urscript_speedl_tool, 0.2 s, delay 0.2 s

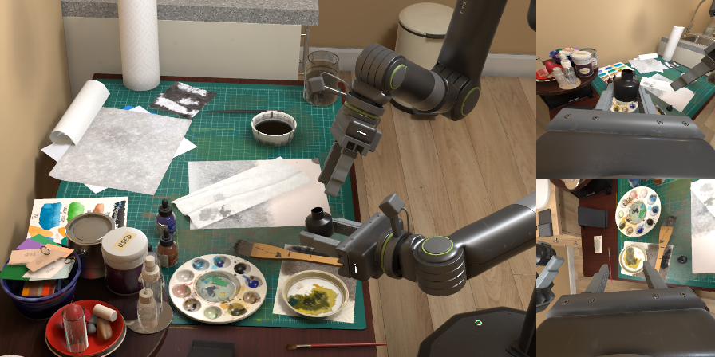R 136 899 1197, -36 86 -36, -8 35 93, 62. L 107 871 1037, -77 23 60, 61 1 79, 39. Camera 1118, 2 60 80, 100 -4 0

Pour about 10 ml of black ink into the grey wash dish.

speedl(in_tool([0.088, -0.249, -0.030, 0.14, 0.19, -0.66]), a=5) # right
rq_move(112) # right
speedl(in_tool([-0.001, -0.001, -0.002, 0.00, 0.00, 0.00]), a=5) # left
rq_move(254) # left
